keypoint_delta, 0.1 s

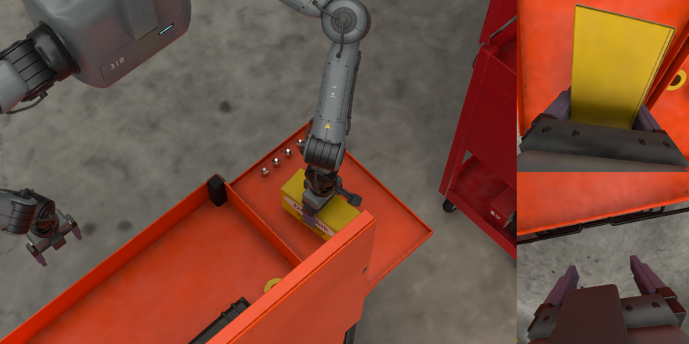R -583 1913 838, 0 100 0, -76 0 -65, 94. L 61 1930 935, 0 100 0, -66 0 -75, 83. Camera 2987, -4 88 47, 100 5 0

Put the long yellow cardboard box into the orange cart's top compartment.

R500500500 L500467500507500507493500492
